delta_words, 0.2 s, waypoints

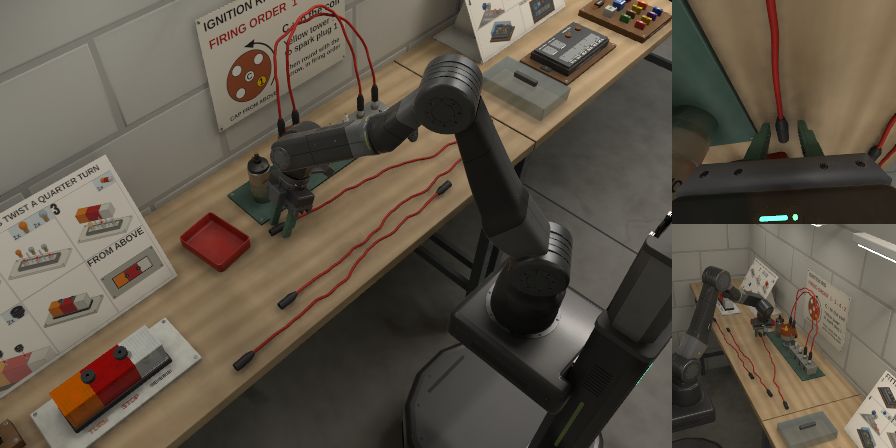R -154 1101 920, -29 93 -23, 62 0 -78, 38. Base. Camera 1118, -2 77 64, 100 3 0

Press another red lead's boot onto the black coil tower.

R right 0 tipaway 0 close 38 B500500500
